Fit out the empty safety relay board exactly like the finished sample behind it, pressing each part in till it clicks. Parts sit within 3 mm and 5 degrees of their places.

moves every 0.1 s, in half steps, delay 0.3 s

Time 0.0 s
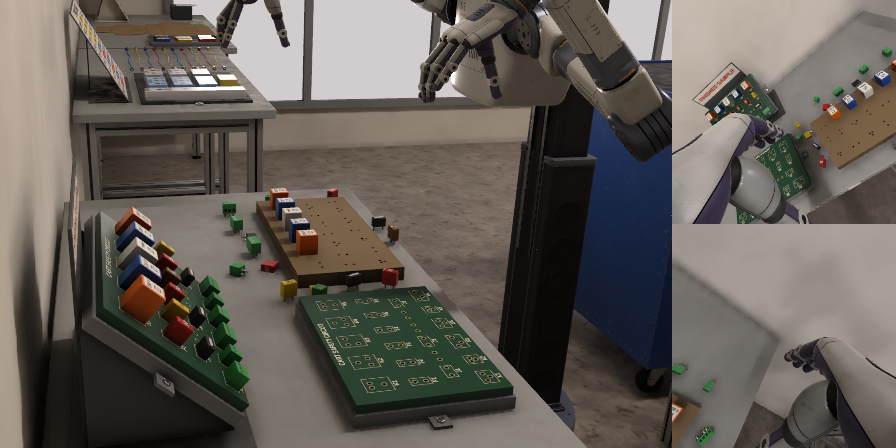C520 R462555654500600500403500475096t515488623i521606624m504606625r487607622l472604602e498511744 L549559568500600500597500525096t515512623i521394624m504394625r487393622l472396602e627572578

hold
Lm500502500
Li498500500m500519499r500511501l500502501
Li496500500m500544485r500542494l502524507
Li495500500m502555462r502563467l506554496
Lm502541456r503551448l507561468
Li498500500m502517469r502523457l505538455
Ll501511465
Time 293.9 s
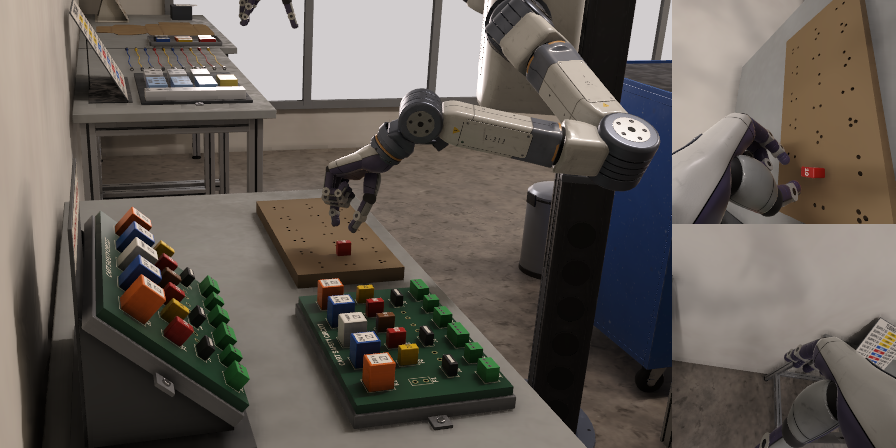C520 R463555733500600500401500517096t515488623i521606624m504606625r487607622l472604602e538512795 L507617576479595477572499431011t515472624i515435625m506456574r490460566l479461559e614581568

L496506498511544476500
L498508498508536481500
L500510498504524485500
L500514498503514492500
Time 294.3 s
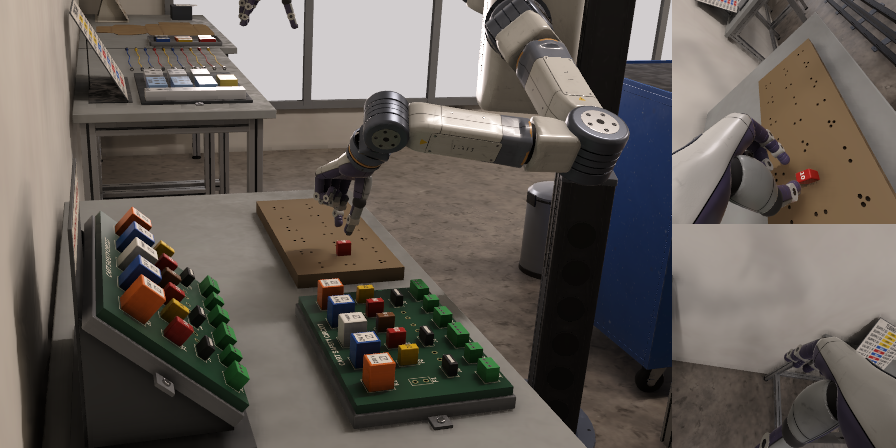C520 R463555733500600500401500517096t515488623i521606624m504606625r487607622l472604602e538512795 L506618576491600496542500409011t515472624i515435625m506457574r490460566l479461559e599577562

L500512500502506496500
hold
L500502500
hold
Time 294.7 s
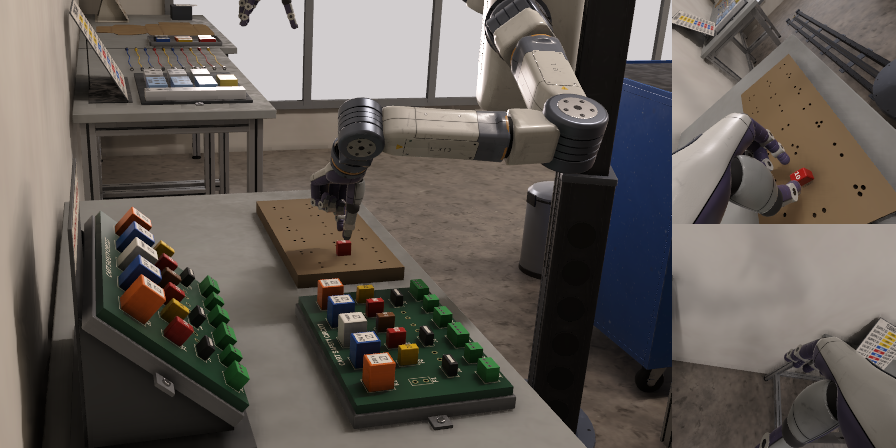C520 R463555733500600500401500517096t515488623i521606624m504606625r487607622l472604602e538512795 L506620576499600500527500404011t515472624i515435625m506457574r490460566l479461559e590572559

hold
L500510498500504500500
L502518498498508498500
L502526498
L500526500
L500522500
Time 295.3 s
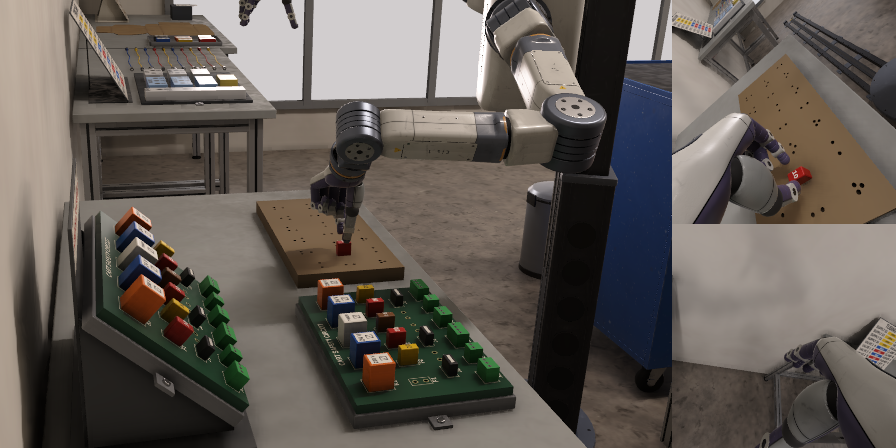C520 R463555733500600500401500517096t515488623i521606624m504606625r487607622l472604602e538512795 L506622576500600500525500403011t515472624i515435625m506457574r490460566l479461559e590572558

L500514500
hold
hold
hold
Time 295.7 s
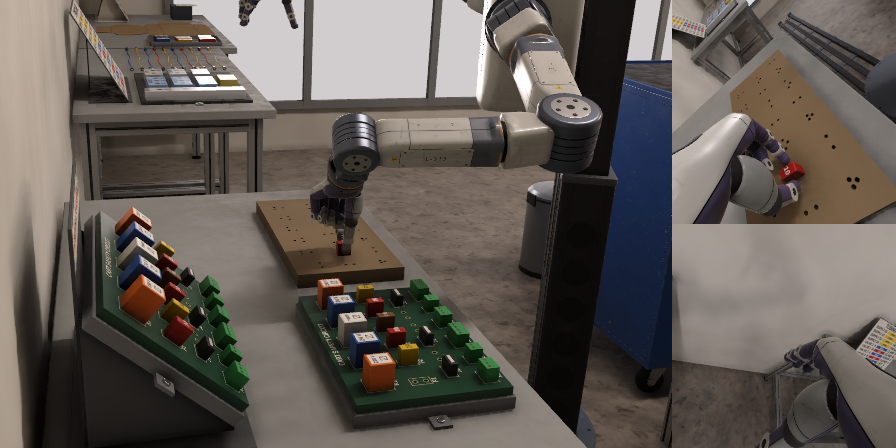C520 R463555733500600500401500517096t515488623i521606624m504606625r487607622l472604602e538512795 L507626576500600499523499403011t515472624i515435625m506457574r490460566l479461559e588572558

Lt500495500i500503500
hold
Lt500495500i500504500
Lt500495500i500504500
Lt500496500i500504500
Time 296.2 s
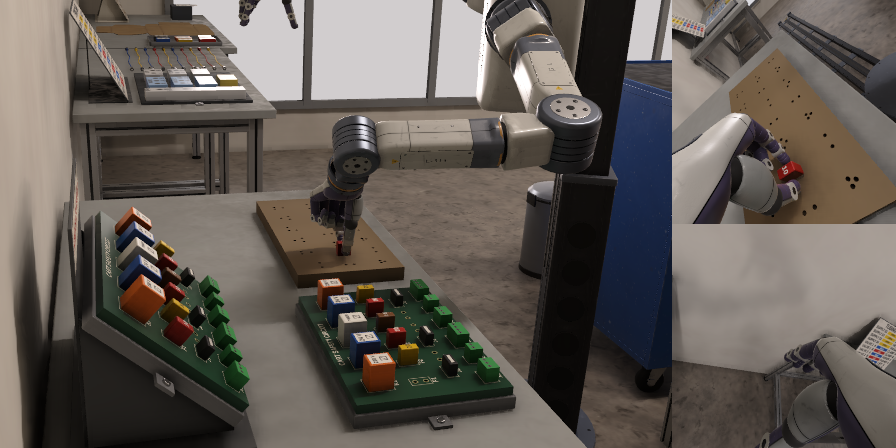C520 R463555733500600500401500517096t515488623i521606624m504606625r487607622l472604602e538512795 L507627576500600499523499403008t515469624i515436625m506457574r490460566l479461559e588572558

Lt500495500i500504500
Lt501496499i501504499
Lt501491497i501509497m500500497r500500497l500500498
L500500500t501486495i502513495l501500497
